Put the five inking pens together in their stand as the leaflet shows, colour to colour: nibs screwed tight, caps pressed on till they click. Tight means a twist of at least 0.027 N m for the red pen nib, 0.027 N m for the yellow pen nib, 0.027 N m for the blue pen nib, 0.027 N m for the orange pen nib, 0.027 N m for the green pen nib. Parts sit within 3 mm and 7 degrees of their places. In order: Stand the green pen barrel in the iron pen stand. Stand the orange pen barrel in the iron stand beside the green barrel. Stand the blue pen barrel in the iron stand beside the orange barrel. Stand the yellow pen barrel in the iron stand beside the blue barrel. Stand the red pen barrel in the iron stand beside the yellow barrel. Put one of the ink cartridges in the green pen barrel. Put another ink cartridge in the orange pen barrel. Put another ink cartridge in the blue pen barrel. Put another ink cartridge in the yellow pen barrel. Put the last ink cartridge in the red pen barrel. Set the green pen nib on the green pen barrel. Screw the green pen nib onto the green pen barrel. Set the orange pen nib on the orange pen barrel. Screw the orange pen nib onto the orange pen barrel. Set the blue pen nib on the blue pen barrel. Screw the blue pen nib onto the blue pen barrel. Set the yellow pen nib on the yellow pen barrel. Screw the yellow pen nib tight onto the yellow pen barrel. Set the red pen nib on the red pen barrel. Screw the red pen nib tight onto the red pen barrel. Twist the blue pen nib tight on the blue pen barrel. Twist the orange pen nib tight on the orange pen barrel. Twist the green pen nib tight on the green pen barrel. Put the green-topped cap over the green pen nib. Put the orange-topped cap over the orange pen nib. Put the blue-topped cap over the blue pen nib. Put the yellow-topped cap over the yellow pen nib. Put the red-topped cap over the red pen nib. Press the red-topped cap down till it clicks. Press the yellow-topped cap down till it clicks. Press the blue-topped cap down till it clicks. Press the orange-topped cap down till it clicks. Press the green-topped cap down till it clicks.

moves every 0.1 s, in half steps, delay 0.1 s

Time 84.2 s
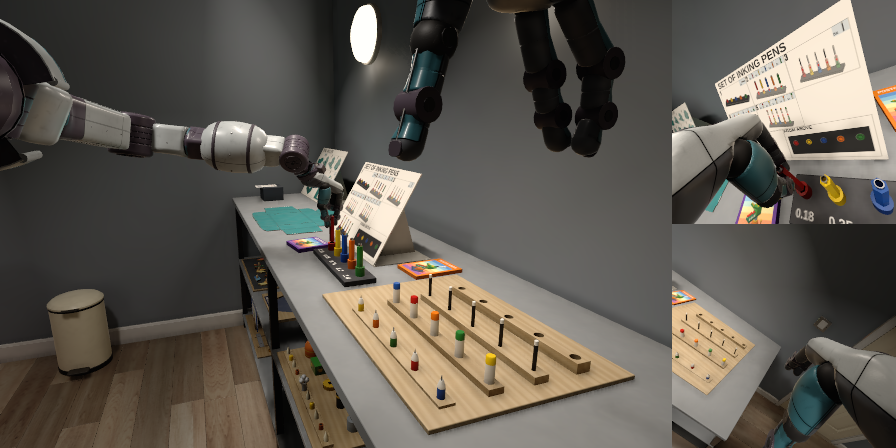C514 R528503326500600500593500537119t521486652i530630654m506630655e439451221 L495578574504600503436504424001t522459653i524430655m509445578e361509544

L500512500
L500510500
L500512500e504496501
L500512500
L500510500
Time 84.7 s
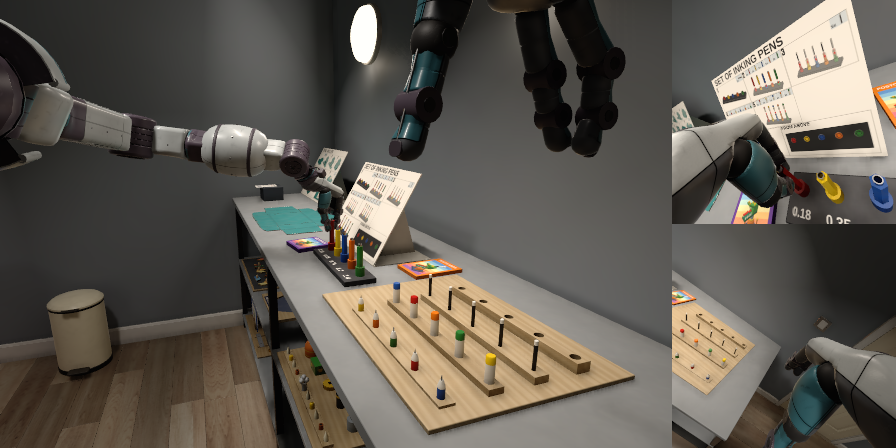C514 R528503326500600500593500537119t521486652i530630654m506630655e439451221 L495582574504600503436504424001t522459653i524430655m509445578e361509544

L498512500
L500512500
L500510500
L500508500
L500506500
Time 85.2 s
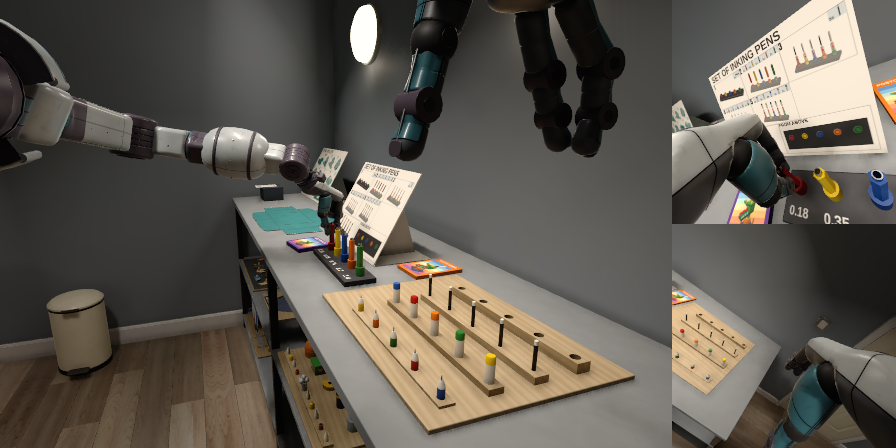C514 R529503327500600500593500537119t521486652i530630654m506630655e439451221 L495584574504600503436504424001t522459653i524430655m509445578e362510544

L500504500
L500504500
hold
L500504500t501487496i502514495
hold
hold
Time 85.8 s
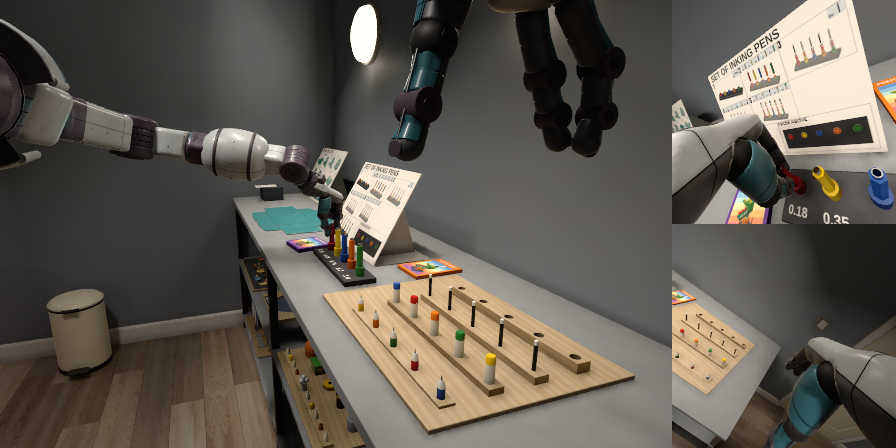C514 R528503326500600500593500537119t521486652i530630654m506630655e439451221 L495585574504600503436505424001t522459653i524430655m509445578e362510544

Lt501493498i501507498
Lt501500500i500499500
hold
Lt500501500i500499500
Lt500501500
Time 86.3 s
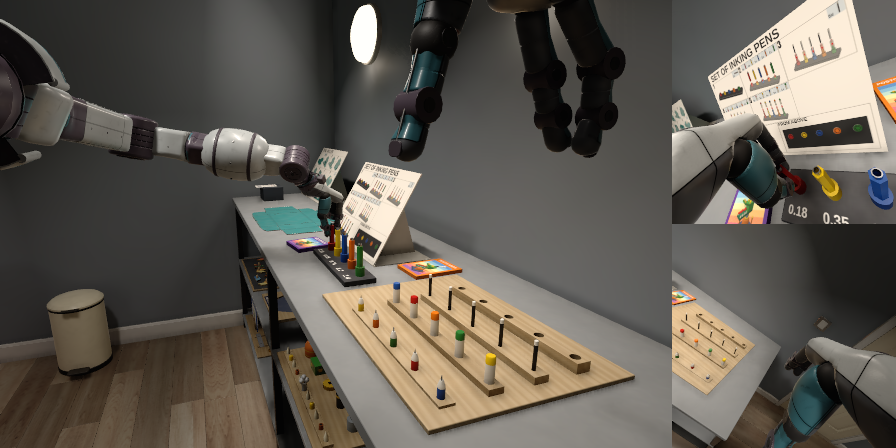C514 R528503326500600500593500537119t521486652i530630654m506630655e439451221 L495585574504600503436504424004t522460653i524428655m509445578e362510544

Lt500501500i500499500
Lt500505500i499495500m500500501
Lt500508500i498489499m500500502
Lt500506500i499492499m500501509
Lt500502500i500496500m500501506
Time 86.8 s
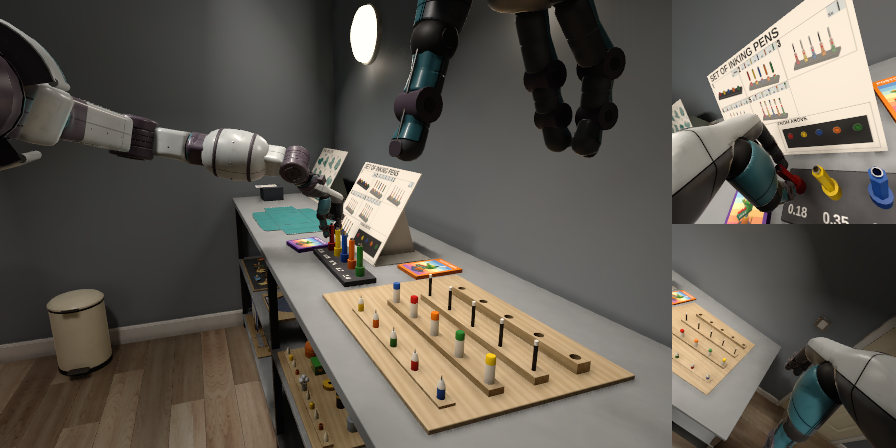C514 R529503326500600500593500537119t521486652i530630654m506630655e439451221 L495585574504600503436504424015t521467653i523419655m509445582e362510544

Lt500498500m500503506
Lt500497500i500501500m500502505
hold
hold
Lm500499502
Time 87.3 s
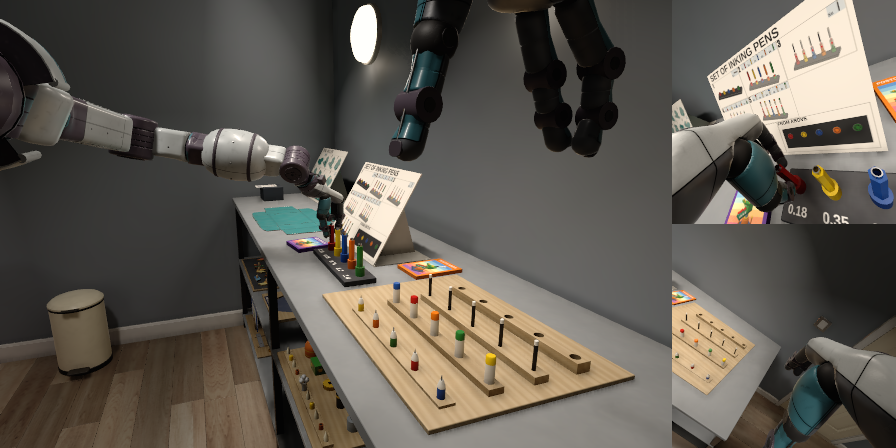C514 R529503326500600500593500537119t521486652i530630654m506630655e439451221 L495585574504600503436504424011t521465653i523419655m509448590e362510544

hold
hold
Lm499499502
hold
L500492500
L500476500
